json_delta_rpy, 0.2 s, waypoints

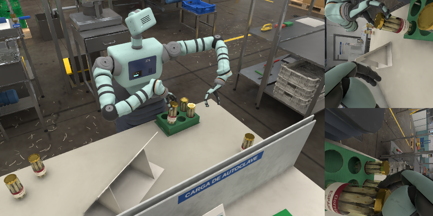R 317 89 191, 48 23 -85, -59 80 -12, 48, tips 13 9 105, 18 70 105, 3 69 105. L 459 272 232, 55 -16 -82, 14 98 -10, 64, tips 12 -1 104, 18 -78 106, 3 -78 105. Base. Camera 1311 -553 1088, -69 39 -61, 49 87 0

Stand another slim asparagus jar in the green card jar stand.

{"right": {"position": {"x": -0.4, "y": -0.5, "z": -4.6}, "rotation": {"roll": -0.1, "pitch": 0.1, "yaw": -0.1}, "grip": 0.41, "thumb": {"thumb_x": 0.5, "thumb_y": 28.1, "thumb_z": -6.1}, "index": {"index_x": -1.2, "index_y": -18.0, "index_z": -2.6}, "middle": {"middle_x": 0.3, "middle_y": -11.0, "middle_z": -2.5}}, "left": {"position": {"x": -0.2, "y": -0.1, "z": 0.1}, "rotation": {"roll": 0.1, "pitch": 0.0, "yaw": 0.0}, "thumb": {"thumb_x": -0.2, "thumb_y": 0.5, "thumb_z": 0.0}, "index": {"index_x": 0.1, "index_y": -0.2, "index_z": 0.0}, "middle": {"middle_x": 0.1, "middle_y": -0.6, "middle_z": 0.0}}, "base": {"forward": 0.0, "left": -0.1, "turn_left": 0.0}}
